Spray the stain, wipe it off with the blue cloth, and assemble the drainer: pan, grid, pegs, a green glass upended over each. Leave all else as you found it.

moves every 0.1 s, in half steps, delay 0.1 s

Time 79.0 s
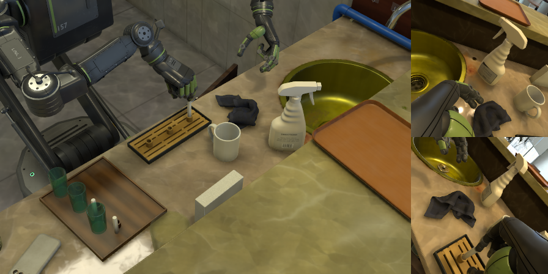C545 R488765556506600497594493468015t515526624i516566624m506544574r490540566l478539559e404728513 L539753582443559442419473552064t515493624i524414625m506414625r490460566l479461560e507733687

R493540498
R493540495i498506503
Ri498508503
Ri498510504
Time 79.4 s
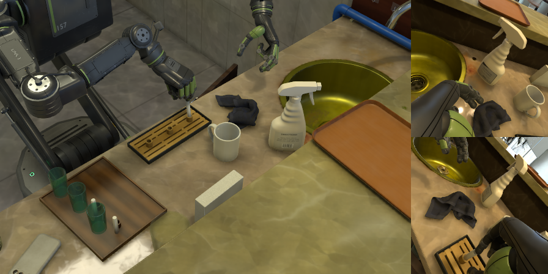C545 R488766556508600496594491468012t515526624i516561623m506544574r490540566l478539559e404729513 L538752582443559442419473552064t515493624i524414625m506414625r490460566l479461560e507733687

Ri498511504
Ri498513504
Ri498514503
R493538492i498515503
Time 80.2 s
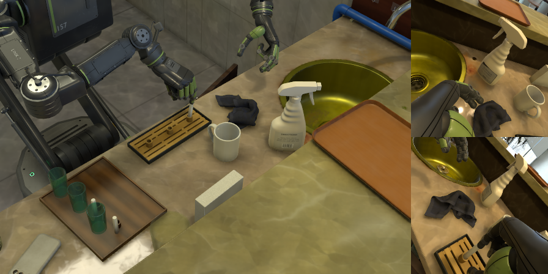C545 R488767555507600496594492468020t515526624i513577627m506544574r490540566l478539559e404729513 L539753582443559442419473552064t515493624i524414625m506414625r490460566l479461560e507733687

R498506494i500498500
R500504494i501497499
R500502494i501495499
R500502494i501495499
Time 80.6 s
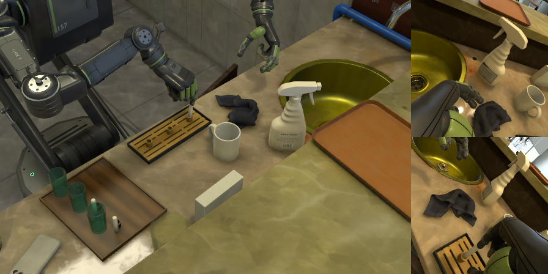C545 R488767555505600497595494468019t515525624i514574627m506544574r490540566l478539559e404729513 L539753582443559442419473552064t515493624i524414625m506414625r490460566l479461560e507733687

R499500496i500495499
Ri500495499
Ri500494499
hold
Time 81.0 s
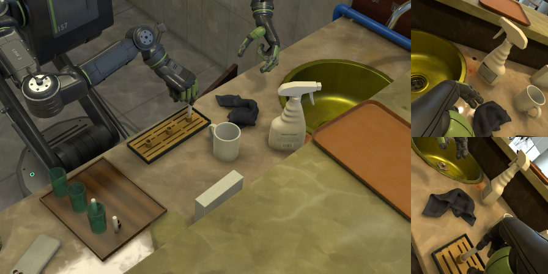C545 R489767554505600497595495468017t515525624i515571626m506544574r490540566l478539559e404728513 L539753582443559442419473552064t515493624i524414625m506414625r490460566l479461560e507733687

Ri500495499
hold
Ri500496499
hold
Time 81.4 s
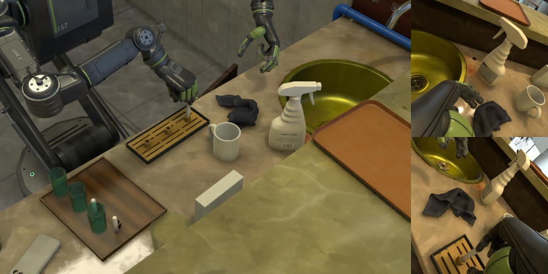C545 R489767554504600497595495468015t515526624i515567625m506544574r490540566l478539559e404728513 L539753582443559442419473552064t515493624i524414625m506414625r490460566l479461560e507733687

Ri501497500
R496500501
hold
R493502501
R493504501
R493508501
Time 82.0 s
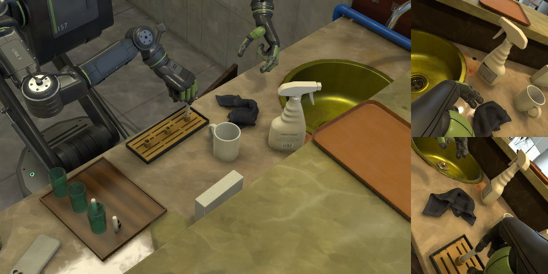C545 R488767554505600497594495468015t515526624i516567625m506544574r490540566l478539559e404728513 L539753582443559442419473552064t515493624i524414625m506414625r490460566l479461560e507733687

R493512501
R493516501i500498500
R493520501
R494524500
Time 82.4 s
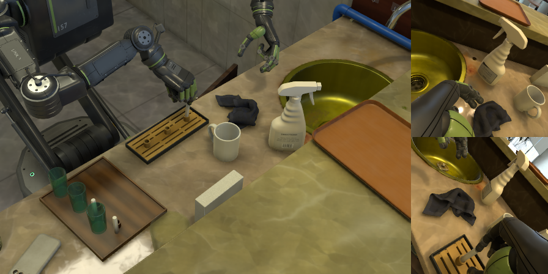C545 R488767554506600497594493468015t515526624i515567625m506544574r490540566l478539559e403729513 L539753582443559442419473552064t515493624i524414625m506414625r490460566l479461560e507733687

R494526500i500498500
R493526501
hold
hold
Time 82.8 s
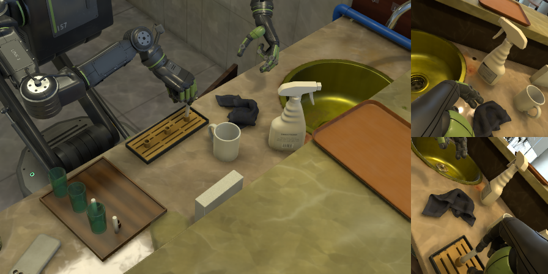C545 R488767554507600496594492468015t515526624i515567625m506544574r490540566l478539559e403729513 L539753582443559442419473552064t515493624i524414625m506414625r490460566l479461560e507733687

R492526499
R490528501i500499501
R490530501
R490530501
R490532501
R490532501i500499501
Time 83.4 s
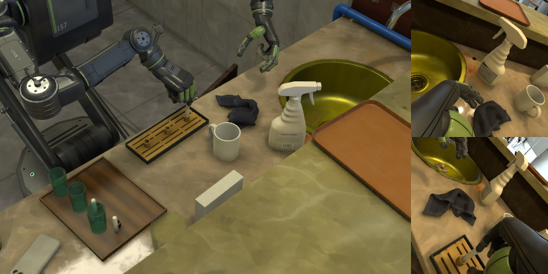C545 R488768554507600496594492468015t515526624i515567625m506544574r490540566l478539559e403730513 L539752582443559442419473552064t515493624i524414625m506414625r490460566l479461560e507733687

R490530501
R490530501
Ri501499500
hold
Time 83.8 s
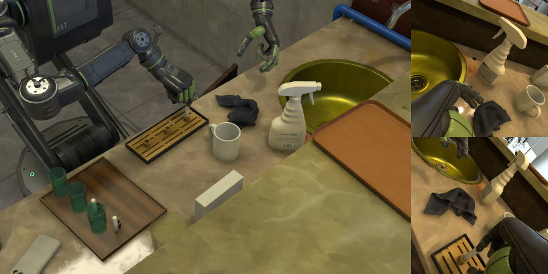C545 R487768554508600496594491468016t515526624i515568625m506544574r490540566l478539559e403730513 L539752582443559442419473552064t515493624i524414625m506414625r490460566l479461560e507733687

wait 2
R490530501
R490532501
R490534501
R490536501
R490538501
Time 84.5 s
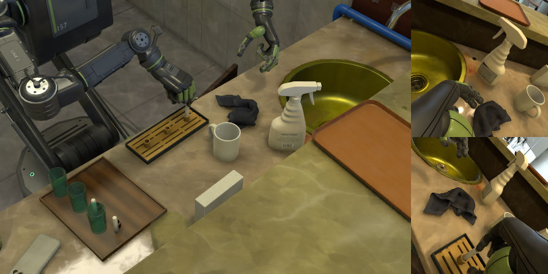C545 R487769554508600496594491468016t515526624i515569625m506544574r490540566l478539559e402730512 L539752582443559442419473552064t515493624i524414625m506414625r490460566l479461560e507733687

R489540502i501497501
hold
hold
hold
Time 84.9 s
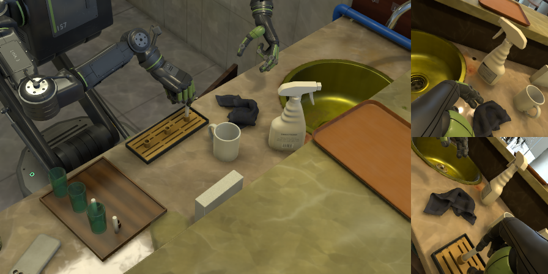C545 R487769555509599496594490468016t515526624i515569625m506544574r490540566l478539559e402730512 L538752582443559442419473552064t515493624i524414625m506414625r490460566l479461560e507733687

Ri501496501
R489540502
Ri501496501
R487540503
R486540502i501495500
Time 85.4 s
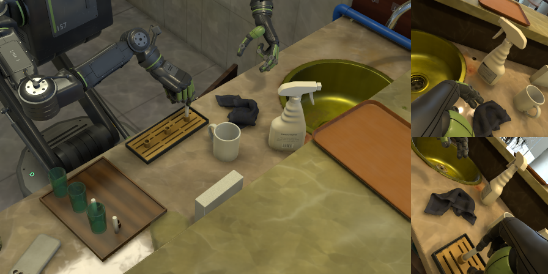C545 R487768555509599496594490468016t515526624i515569626m506544574r490540566l478539559e402730512 L538752582443559442419473552064t515493624i524414625m506414625r490460566l479461560e507733687

hold
R490540501i502495500
Ri502495499
Ri502494499
hold
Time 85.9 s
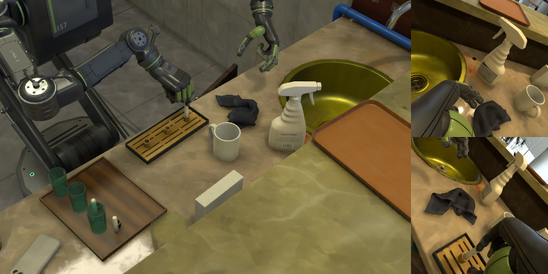C545 R486769555509599495594490468016t515526624i515569625m506544574r490540566l478539559e402730512 L538752582443559442419473552064t515493624i524414625m506414625r490460566l479461560e507733687

R490536501
R490532501
R493522501
R494504500i501493500
R497482497
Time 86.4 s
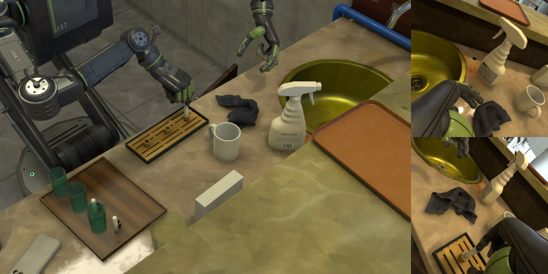C545 R486768555506600496594493468016t515526624i515569626m506544574r490540566l478539559e402729512 L539753582443559442419473552064t515493624i524414625m506414625r490460566l479461560e507733687

R494458484501502504500e500480497
R489440470501506502500t500498501i500501500
R477450446503514500500i499506500
R468468421503522500500i499507500
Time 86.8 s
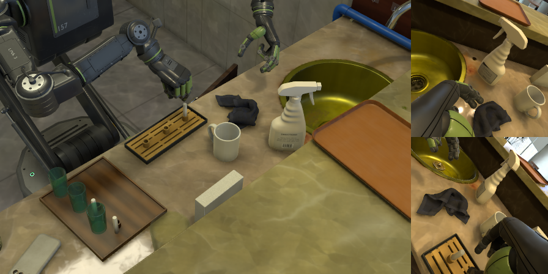C545 R484759548504600497593495462015t515524625i516565625m506544574r490540566l478539559e399725510 L539753582443559442419473552064t515493624i524414625m506414625r490460566l479461560e507733687

R465486406503528503500
R464494398503532503500
R461498398501534502500
R461498398501534502500
